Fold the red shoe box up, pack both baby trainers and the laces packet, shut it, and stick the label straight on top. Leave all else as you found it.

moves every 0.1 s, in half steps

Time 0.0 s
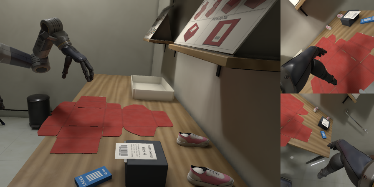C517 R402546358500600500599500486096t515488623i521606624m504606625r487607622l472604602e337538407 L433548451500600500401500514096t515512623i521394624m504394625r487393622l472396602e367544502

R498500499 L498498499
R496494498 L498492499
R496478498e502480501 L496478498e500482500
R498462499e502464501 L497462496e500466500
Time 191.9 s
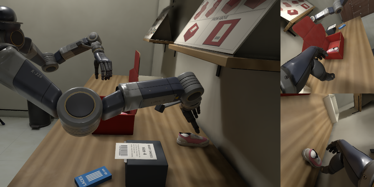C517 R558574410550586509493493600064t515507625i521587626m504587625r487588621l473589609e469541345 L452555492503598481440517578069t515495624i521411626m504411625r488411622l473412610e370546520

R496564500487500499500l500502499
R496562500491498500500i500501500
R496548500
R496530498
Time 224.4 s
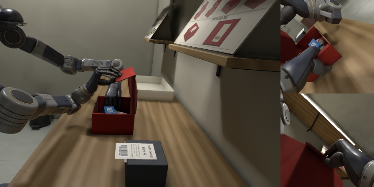C517 R481539442599490509489401512000t516538624i522553626m504551624r488548622l473549609e422549359 L469591467500600497506503600004t515466624i520446625m505448625r488451622l472451609e402547518

R500504500t500506498i500497499m500499500r500499499 L499506502t500494498i500503499m500502499r500501499
R498504499t500499500i500501500m500501500r500501500l500501500 L499502502t500501500i500499500m500499500r500499500l500499500
R498502499t500498500i500502500m500503500r500502500l500502500 L498498504t500502500i500497500m500498500r500498500l500497500
R494498499500502504500t500497500i500503500m500504500r500503500l500504500e504494497 L498494504t500503500i500496500m500496500r500497500l500496500
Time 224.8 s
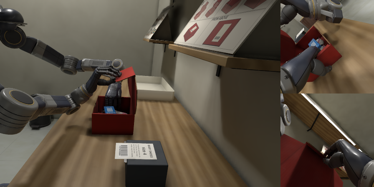C517 R481540442599491509490401512003t516536624i522555626m504553624r488549622l473550609e422550359 L469591468500600498506502600007t515468624i520444625m505447625r488449622l472450609e402547518

R490496497501500507500t500496500i500503500m500504500r500504500l499505500 L497488501t500504500i499496500m500496500r500496500l500495500
R489494491499500513500t499489500i500514499m500512501r499516500l499515501 L496482498t500509500i500488500m500485500r500486500l499482500
R484492487502502522500i500516498m500512501r499520499l499514501 L496476498t500506500m500487500
R484492484502502529500i499514497m500510500r501516499l500513500 L498458499t500503500r500491499l500489500
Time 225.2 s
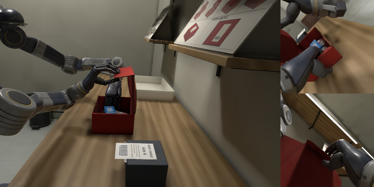C517 R479539441600499509498401512020t516529624i522565626m504563625r487560622l472560609e421549356 L469588468500600498505502600023t515474624i520436625m504436625r487440622l472438609e402546519

R482492483504500534500i499505499m500505500r501506500l501508500 L498438499i501498500r500493500l501495500e511470509
R480490482503500536500i499498500r501500500l501505500 L498420499l501497500e515460510
R480490482503500536500i500495501 L496412503501496503500e515458510
R483492481503502536500m500499499r500499500 L498424508499488506500
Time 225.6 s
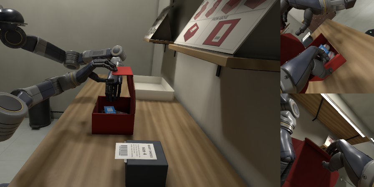C517 R475538438597525509524403510032t515525624i521573625m504572626r488570621l472571609e419550351 L469574468500600498505502600029t515476624i521431625m504431625r487431622l473429609e405539522

R482492483504502534500i500496501m500498499 L497442514498482508500
R483492481504500534500m500498500e498498492 L496462523496476511500
R487494477503498536500i500496500e500494488 L495474529494470515500
R494494469503498536500e495494479 L495480529496468516500
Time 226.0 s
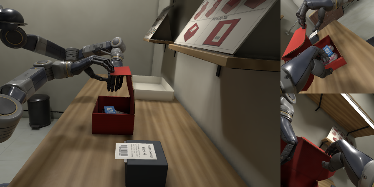C517 R471537433585552510552415507030t515525624i521570626m504570625r488570621l473571609e418551349 L468562473491599494486505599029t515475624i521431625m504431625r487430622l473429609e403536525

R499494461504496534500m500499500e491492470 L495482529496468516500
R507496449507494533500e484490455 L495480529496468516500
R513498443507494533500 L495480529496468516500
R515498440506494535500i500500499 L495480529496468516500
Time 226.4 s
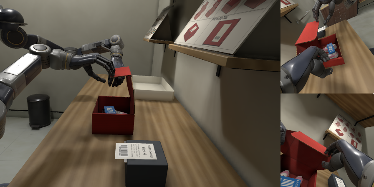C517 R472537423568572516572431507029t515525624i521567626m504570626r488570621l473571609e415549340 L467558480481597487461504592029t515475624i521431625m504431625r487430622l473429609e400536529

R516498438506492535500i500501500m500498500 L494482531496468516500
R517498441506492535500i500502500e480476450 L495482529494468515500
R516498442506494535500m499500500e484472455 L495482529494468515500
R516498442508494534500m500501500e483474461 L498482529493468512500
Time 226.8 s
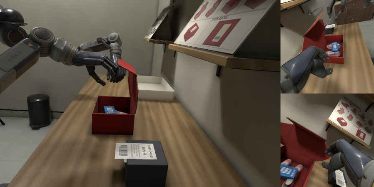C517 R475537410546586522587452508029t515525624i521569625m504568625r488570621l473571609e411544330 L466554486474594477439502579029t515475624i521431625m504431625r487430622l473429609e396536532

R516498442508492534500 L504484525490468510500
R517500445510490531500 L510486524486468508500
R521504450514490528500 L513488523484468505500
R526508457521490523500 L513490521483468502500e478512511
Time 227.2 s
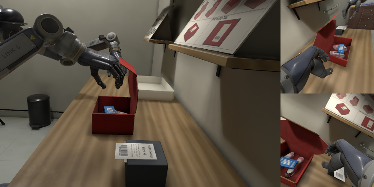C517 R479538399522592532596473512030t515525624i521569625m504569626r488570621l473571609e406541323 L468550491475589462422505562029t515475624i521431625m504431625r487430622l473429609e392538535

R527510463527488517500 L514488519483468502500
R529512464528488515500 L514488519483470502500
R531512465531490515500 L515490522482470504500
R533514466531490515500 L515490522482468504500
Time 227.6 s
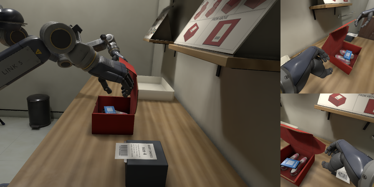C517 R484540392509587549597482515030t515525624i521569625m504569626r488570621l473571609e403546323 L472548495484583447410510543029t515475624i521431625m504431625r487430622l473429609e387541536

R533516466532490513500 L513488521483468502500
R531514469530490512500 L513488518483468502500
R527512472525490512500 L513490518482468504500
R519508478518492508500 L513490518482470504500
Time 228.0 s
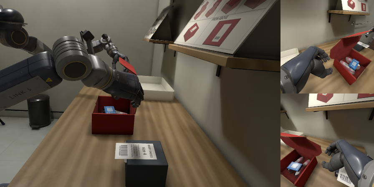C517 R492543385494571570597488520030t515525624i521569625m504569626r488570621l473571609e404549326 L477545499498574432402511515029t515475624i521431625m504431625r487430622l473429609e382546536

R510504485513496505500 L511490517485474503500e485510503
R504502493 L507492513490480501500e486506504
L503494506493486501500
L501498503
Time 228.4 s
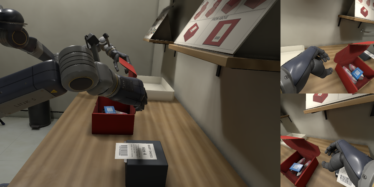C517 R494543383491567574597489521030t515525624i521569625m504569626r488570621l473571609e405549327 L479544502508568427401510499029t515475624i521431625m504431625r487430622l473429609e379548537

hold
hold
L498498499
R499498502 L499498497
R509498512e511488501 L509498489
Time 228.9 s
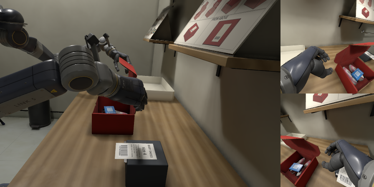C517 R494543383491567574597489521030t515525624i521569625m504569626r488570621l473571609e405549327 L479543502509567426401510498029t515475624i521431625m504431625r487430622l473429609e379548537

R520500525500502500500 L521500479
R529500539500504500500 L530502466
R532500550500506500500 L535500458500498500500
R521498553500508500500 L528498454500494500500
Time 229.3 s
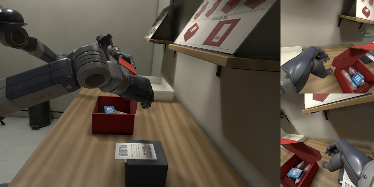C517 R500544392493567574598490519030t515525624i521569625m504569626r488570621l473571609e410546330 L486544495509567426401510498029t515475624i521431625m504431625r487430622l473429609e385547534

R507498550500510500500 L517498457500492500500
R496498544501510498500 L509498459501492498500e506500497
R492498539501510498500 L505496462501490498500
R493498528500508500500 L504498472500492500500
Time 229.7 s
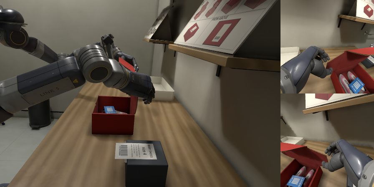C517 R501544402499567574599489511030t515525624i521569625m504569626r488570621l473571609e411548333 L489544486514567427401510491029t515475624i521431625m504431625r487430622l473429609e386547533

R495498518500506500500 L501500482
L500500491498498499500
R496500503
hold
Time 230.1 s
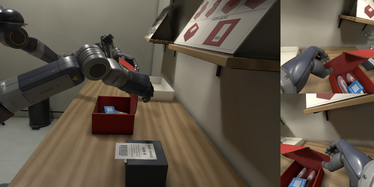C517 R501544404500567574599490509030t515525624i521569625m504569626r488570621l473571609e411548333 L490544484515567427401510489029t515475624i521431625m504431625r487430622l473429609e387547533

R498498499
R498498499
hold
Rt500504500i500495500m500495500r500495500l500495500 Lt500494500i500505500m500505500r500505500l500505500
hold
Rt500504500i500495500m500494500r500495500l500495500 Lt500495500i500505500m500505500r500506500l500505500
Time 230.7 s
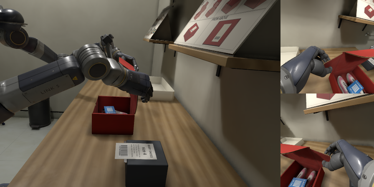C517 R501543404500567574599489509022t515528624i521565625m504565626r488565621l472567609e411548333 L490544484515567427401510489020t515471624i521436625m504435625r487435622l473433609e387547533

Rt500504500i500495500m500494500r500495500l500495500 Lt500496500i500505500m500505500r500506500l500505500
Rt500504500i500495500m500494500r500495500l500495500 Lt500496500i500505500m500505500r500506500l500505500
Rt500504500i500495500m500494500r500495500l500494500 Lt500496500i500505500m500505500r500506500l500504500
Rt500504500i500495500m500494500r500495500l500494500 Lt500496500i500505500m500505500r500506500l500504500
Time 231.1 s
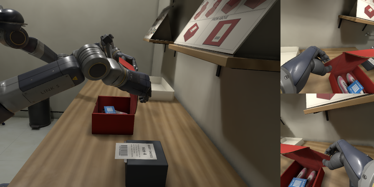C517 R501543404500567574599489509011t516533624i521559626m504558626r488559622l472560609e411548333 L490544484515567427401510489009t515466624i521442625m504441625r487442622l473438609e387547533

Rt499504500i500495500m500494500r500495500l500494500 Lt500496500i500505500m500505500r500506500l500504500
Rt499504500i500494500m500494499r500495500l500494500 Lt500495500i500505500m499505500r500506500l500504500
Rt500504500i500494500r500495500 Lt500495500i500506500m499505500l500504500
Rt500504500m500499499r500495500 Lt500498500i500502500m500502500r500503500l500505500
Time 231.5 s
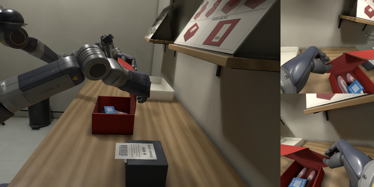C517 R501543404500567574599489509001t515536624i521553626m504552625r488554622l472554610e411548333 L490544484515567427401510489001t515462625i521446626m504447625r487448622l473443609e387547533

Rt500501500i500498499r500495500l501497500 Lt500492497i499505498m500501499r500503499l500506500
Rt501509497i499495498m500497499r500495500l500496500 Lt501483493i499509496m501502498
Rt502517493i499490496m500495498r500496500 Lt502478490i499512494m500504497r500501500
Rt503522490i499487494m500494497r500497498 Li499513494r501503499
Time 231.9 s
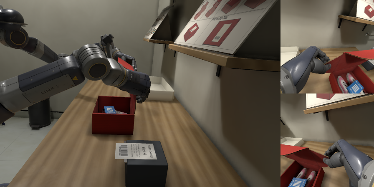C517 R501543404500567574599489509000t515538624i522552626m504551625r487549622l472550610e411548333 L490544484515567427401510489000t516460624i521446626m504448624r487450622l473449609e387547533

Rt502521491r501496498 Li499514494m500505498l500502500
Rt502521491m501494497 Lt502480492r501504498
Ri497487495r501498499
R496498500500502500500 L497498501500498500500
R496498500500508500500e497496494 L498498499502492501500
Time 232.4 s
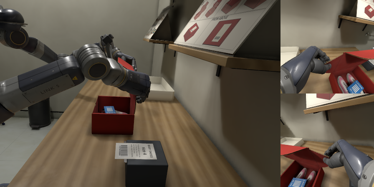C517 R501543404501567574599489508000t515539624i522551626m505551625r488548621l472549609e411548333 L490544484516567427401510488000t516460624i522446626m504448624r488451621l473451609e387547533

R494500499500516500500 L498498499502484501500
R491500500500524500500 L498498499500476500500
R488500500500530500500 L497498501500470500500
R487500502500534500500 L496498500500466500500
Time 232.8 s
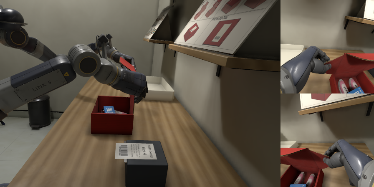C517 R500544404513567573599489492000t515539624i521551626m505551625r488549622l472549609e408550331 L491544484527567431405510472000t516460624i522447625m504448625r488450622l473451609e384548534

R486500501500536500500 L493500496500464500500
R483500502500536500500 L489500496500464500500e496510495
R479500505502534501500e499514513 L483500493500464500500e499512493
R476502507501534503500e504514518 L478500490500464500500
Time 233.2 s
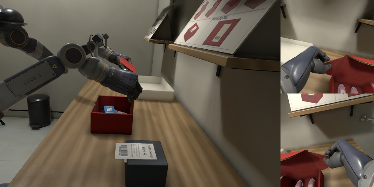C517 R498543404530567568594489469000t515539624i521551626m505552625r488550622l472549609e406554333 L489544484543567440414510450000t516460624i522448625m504448625r487449622l473451609e383551533

R471502511499536502500e508514527 L475502484500464500500
R467502518500536500500t502520492i499488495m500491496e512514532 L473502478500464500500
R466502525502534501500e516510536 L471502470499466502500
R466502532502530501500e522506542 L472502464497470501500
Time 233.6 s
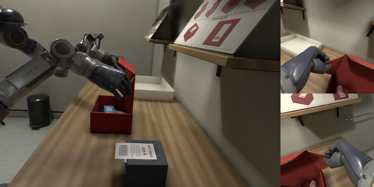C517 R491544406549567556581489442000t515539624i523551626m505552626r488550622l472549609e408557339 L484544480559567455433511427000t516460624i522447625m504448625r487450622l473451609e386555528

R467502539500526500500e528500545 L476502457498472499500
R470502543500524500500e531496547 L479502454500476500500
R476502544500520500500 L483502452500482500500i498516493
R479504543500514500500i496486494m500494497 L487502454500486500500t500480492i498516494m501503499
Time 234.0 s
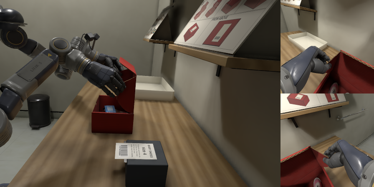C517 R486544412558567546569489428000t516538624i523552626m505550625r488547621l472549609e414556349 L480544474567566466447511416000t518460624i522444626m504449624r488454620l473451609e393556520

R477510538501510498500 L485508457501490498500
R474518527500504496500t499522491m500498498 L479516463502498496500t497480491i496517493m500501499r500499500
R470526518499498493500 L473524471501504494500
R467532509500494491500 L470530476501506489500e466526504
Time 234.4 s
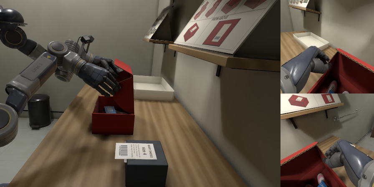C517 R480546418565563541562486423000t517538624i518555627m504549624r488546620l472549609e413559354 L476546468573563472455513412000t518459624i520442627m504448625r488454620l473451609e394559516

R468538508501492489500e461532479 L468538483501508489500t498482492m501504498e456530510
R469540506501494487500t499521491e457532479 L469542485502508488500
R472544505501494487500e452536480 L473544487502506488500
R475546504502494485500e445534479 L474546490503506486500
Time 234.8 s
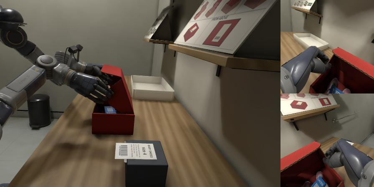C517 R474553417572555543561480423000t517538624i518555627m504550624r488546620l472549609e404566349 L469552466579554473456520412000t517459624i519442627m505447625r488453620l473451609e384566518

R478546502502494485500t498521492 L477550492502506485500
R482548499502496485500 L481550497502506485500t497482492
R483548498500496484500 L483550498502506485500
R487546499500496484500 L488548498502504485500
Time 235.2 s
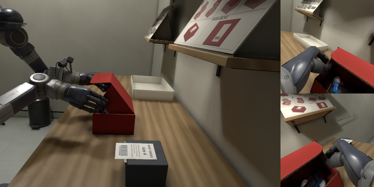C517 R470561416579543544558472423000t516538624i518555627m504550624r488546620l472549609e391573345 L465561467586542472459528413000t517460624i519443626m505448625r488453620l473451609e369571519

R492540498501496487500t498521491i501482492m500496499 L491542500502504488500
R495530497499496493500 L494534499504504493500i501519493
R496520498499498497500 L498524499503502499500
R498514499 Lt496480491i499518493m500502499
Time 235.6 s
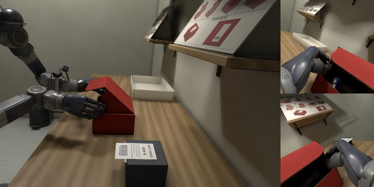C517 R468565416582535545556467423000t516538624i516554626m504549625r488546620l472549609e386574342 L463565467590535473461532414000t519461624i523444627m505451623r489454620l473451609e364571520

Rt496521491i503482493m500497499 Lt494479491m499499501r499498501
Lt492479491m500502499r500499500
Lt493480492i498519492r500501500
R500500500500500500500 L500500500500500500500
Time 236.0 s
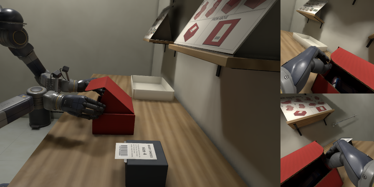C517 R468565416583534545555467423000t515537624i517554626m504549625r489547620l472549609e386574342 L463566467590535473461532414000t518461624i519444626m505450624r488452621l473451609e364571520

hold
hold
Lt494480491m500504498r500502499
R498498499500500500500t495522491i503481492m501498499 L498498499500500500500
hold
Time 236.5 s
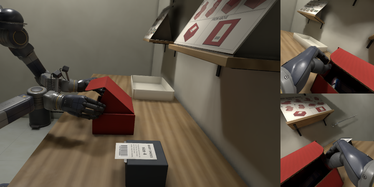C517 R468565416583534544554467423000t515537624i517553626m504549625r488546620l472549609e386574343 L463565467590534474463532413000t517461624i518445626m504450624r488453620l473451609e365572519

L497500501
Lt493480492
Rt494522491i502482493
R497502501499496502500t497511496i502490496m500499499 L498504499501502503500t496490496i501510496m500502499
R498510499498494504500t500501500i499500500m499500500 L500512500503506504500t501500500i500501500m500501500
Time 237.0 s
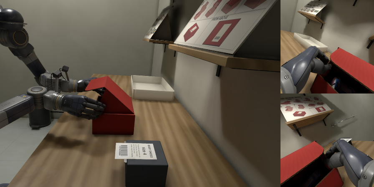C517 R468565416583534544554468423000t515537625i518554626m505549625r488546620l472549609e386574343 L463565467590534474463532413000t516462624i518445626m504450624r488454620l473451609e364572519

R500512500497496505500t500499500i499501500m500502500r500502500l500502500 L500516500502506505500t500501500i500499500m500498500r500498500l500498500
R500512500t500498500i499502500m500503501r500503500l500503500 Lt500502500i499498500m500497500r500496500l500497500
Rt499497499i500503499m501505500r500504500l500504500 L501514498t499503499i499497499m500495500r499495500l500495500
Rt499492500i500509499m500510501r499511500l500511500 Lt499508499i500491499m500490500r499488502l500489500
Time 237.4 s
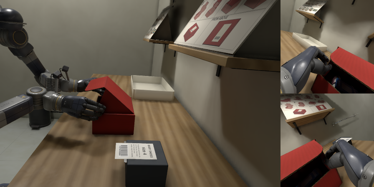C517 R468567416582536545556468424005t516534625i517556626m504552625r488550620l472552609e386574342 L463566466589535472460532414005t517464624i518441626m504447624r488452619l473448609e364571520

R499500502500498500500t498483499i500516499m500515500r499526502l500521500 Lt499516500i501482499m500485501r498474503l500479500
Rt499479500i502520500m500522501r500523501l499521501 Lt499522501i503476498m500476502r497462502l499478501
Ri502518500m500516500r500521500l501519500 Lt499523500i503476498m500475501r500471501l499474500
Rt500493500i502511500m500512500l501513499 Lt499515500i502487500m500482500r501484500l500483500
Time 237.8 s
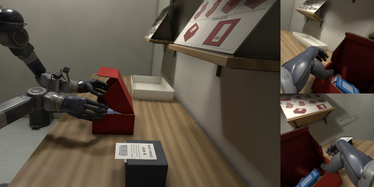C517 R468567416581536546557468424047t515514624i519577626m504574626r488576622l471576610e386574342 L463567467589537472460532414052t515486625i520416624m504422626r486417621l472421610e364571520

R496498498i502504500m500507499 Li501496501r501495500
Li500501501r501499500l501497499
hold
Li500501500
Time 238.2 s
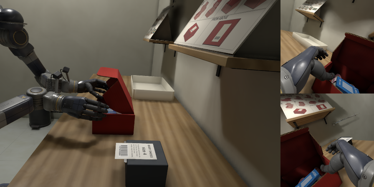C517 R468567416581536546557468424054t515512624i521581625m504581625r488582621l472583609e386574342 L463567467589537472460532414066t515494624i521412625m504413625r488412621l473412610e364571521

hold
R496498500 L496498500
R494498499 L493498501
R492498498 L491498500
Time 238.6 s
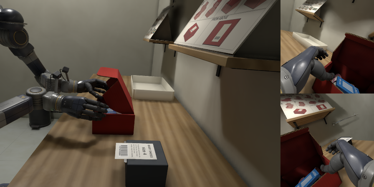C517 R468567416581536546557468424054t515512624i521581625m504581625r488582621l472584609e386574342 L462567467589537472460532414066t515494624i521413625m504413625r488412621l473413610e364571521

R491498495 L490498501
R490496490 L489496508
R491494484498500504500 L488494514503502504500
R491494479495498509500 L488492518504504509500
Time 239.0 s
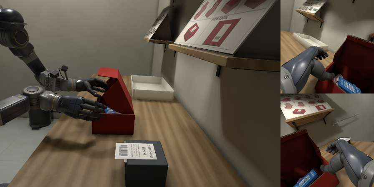C517 R466566413580538546558468425054t515512624i521581625m504581625r488582621l472584609e384573340 L460566469588539471458532415066t515494624i521413625m504413625r488412621l473413610e362570523

R495492477491494516500 L490492522505506516500
R498488474487492523500 L494490524507508524500
R500488475485492528500 L496488523509508530500
R502488476484490530500e528474479 L496486523511510534500
